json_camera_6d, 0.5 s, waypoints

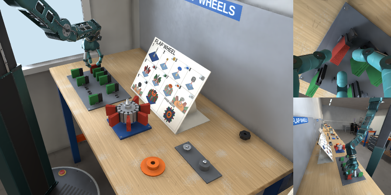R -309 -197 1529, 0 83 56, 55 47 -69, 39, tips 0 -28 152, 24 14 152, -24 14 152. Base. Camera 765, 0 -83 -56
{"arm": {"position": [-0.309, -0.197, 1.529], "rotation": [0.834, -0.311, 0.455, 0.552, 0.469, -0.690], "gripper": 0.039, "thumb": [0.000, -0.028, 0.152], "index": [0.024, 0.014, 0.152], "middle": [-0.024, 0.014, 0.152]}, "base": [0.000, 0.000, 0.000]}

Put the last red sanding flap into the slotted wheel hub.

{"arm": {"position": [-0.306, -0.185, 1.538], "rotation": [0.828, -0.318, 0.462, 0.561, 0.469, -0.682], "gripper": 0.023, "thumb": [0.000, -0.020, 0.152], "index": [0.016, 0.009, 0.153], "middle": [-0.017, 0.010, 0.152]}, "base": [0.000, 0.000, 0.000]}
